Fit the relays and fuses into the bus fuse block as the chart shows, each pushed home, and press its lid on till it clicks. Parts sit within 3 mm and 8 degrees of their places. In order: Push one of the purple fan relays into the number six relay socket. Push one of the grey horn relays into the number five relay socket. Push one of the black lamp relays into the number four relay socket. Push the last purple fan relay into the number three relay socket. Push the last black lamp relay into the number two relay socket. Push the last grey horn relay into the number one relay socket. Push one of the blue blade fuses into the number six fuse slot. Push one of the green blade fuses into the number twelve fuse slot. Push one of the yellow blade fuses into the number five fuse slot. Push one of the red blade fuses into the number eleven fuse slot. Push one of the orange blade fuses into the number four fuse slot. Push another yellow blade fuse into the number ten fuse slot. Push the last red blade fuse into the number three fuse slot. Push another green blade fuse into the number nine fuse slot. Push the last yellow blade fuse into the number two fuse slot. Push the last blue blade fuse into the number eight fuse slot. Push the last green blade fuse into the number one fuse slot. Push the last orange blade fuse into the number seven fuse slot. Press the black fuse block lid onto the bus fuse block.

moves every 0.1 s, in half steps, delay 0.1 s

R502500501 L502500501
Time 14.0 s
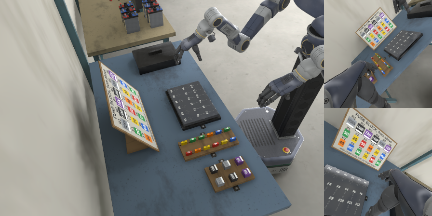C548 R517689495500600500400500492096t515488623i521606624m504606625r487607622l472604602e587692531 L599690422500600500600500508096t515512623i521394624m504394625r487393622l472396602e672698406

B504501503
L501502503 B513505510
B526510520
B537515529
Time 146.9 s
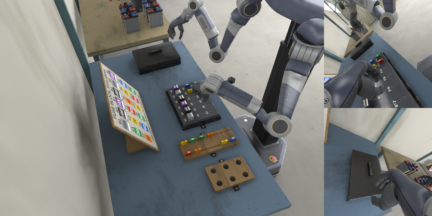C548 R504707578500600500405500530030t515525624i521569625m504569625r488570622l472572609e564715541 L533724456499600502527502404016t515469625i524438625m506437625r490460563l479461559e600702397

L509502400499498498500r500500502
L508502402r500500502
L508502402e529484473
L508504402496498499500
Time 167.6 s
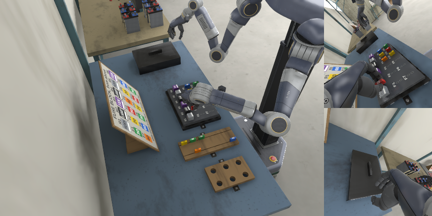C548 R504707578500600500405500530030t515525624i521569625m504569625r488570622l472572609e564715541 L520721450499600501528501404004t515462624i523443625m507444625r490458556l478458551e591695395

L521516592e487512523
L520528581502502501500e490518526
L514540552
L506542521i499509497m498511494r499499500
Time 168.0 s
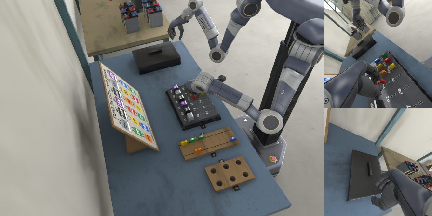C548 R504707578500600500405500530030t515525624i521569625m504569625r488570622l472572609e564715541 L524726467499600501527502404004t515462624i523443625m507444625r490458556l478458551e589698400

L503528503
hold
hold
hold
L502506499500502500500
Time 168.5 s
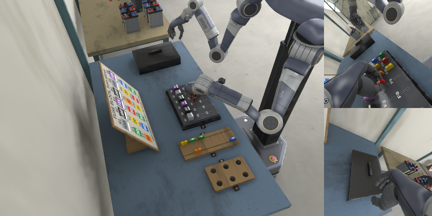C548 R504707578500600500405500530030t515525624i521569625m504569625r488570622l472572609e564715541 L524730468499600502527502404004t515462624i524443625m505444625r489457556l478458551e590699401

L502510499
L502512501500502500500
L502510501
L502510501
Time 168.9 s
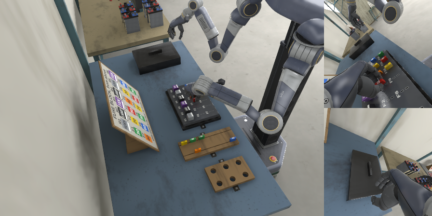C548 R504707578500600500405500530030t515525624i521569625m504569625r488570622l472572609e564715541 L524731468499600502526502403004t515462624i524443625m505444625r489457556l478458551e591700401

L502512499
hold
hold
L500508500
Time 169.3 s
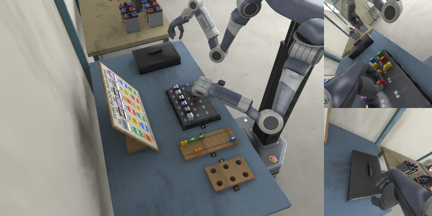C548 R504707578500600500405500530030t515525624i521569625m504569625r488570622l472572609e564715541 L524732468499600502526502403004t515462624i524443625m505444625r489457556l478458551e591700401

Lt501481493
hold
L502514501
L500522500498500499500
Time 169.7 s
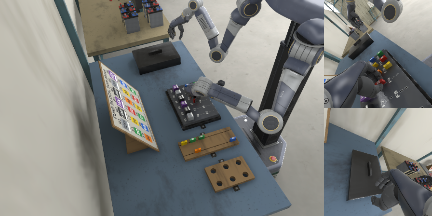C548 R504707578500600500405500530030t515525624i521569625m504569625r488570622l472572609e564715541 L524733468499600502526502403004t515463624i524444625m505444625r489457556l478458551e591701401

L501526498
L501528498
hold
Lt502480492m500509496
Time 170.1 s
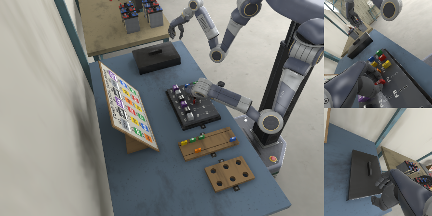C548 R505707578500600500405500530030t515525624i521569625m504569625r488570622l472572609e564715541 L524735468499600502525502403003t515463624i523444625m505445624r489457556l478458551e592701402

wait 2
L500510500t501490496i499504498m500505498
L500502500t499500500i500501500m500501500
L500498500t500501500i500499500m500499500
L500492500t500502500i500497500m499497500
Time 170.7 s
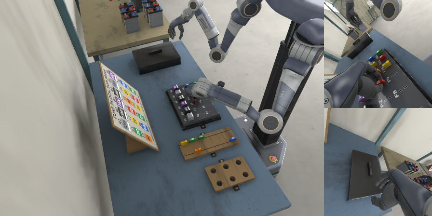C548 R504707578500600500405500530030t515525624i521569625m504569625r488570622l472572609e564715541 L524734468499600501525501403006t515465624i524443625m506444625r489457556l478458551e591701402

L501472498t500503500i500496500m499496500
L502452492i500496500
L504454464t500503500m500497500r500501502l500501501e501478475
L505468428500498500500m501498500r500502504l501503503e518482466
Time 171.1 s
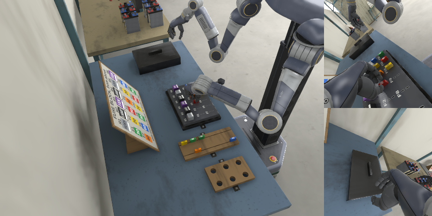C548 R504707578500600500405500530030t515525624i521569625m504569625r488570622l472572609e564715541 L524727466499600501525501403013t515467624i524439625m505440625r489457556l478458551e590698399

L504484407i500499500m501498500r500501503l500501504
L504496401498498499500r500501506l501501503
L505500399l501500505
L505502399498498499500r500501505
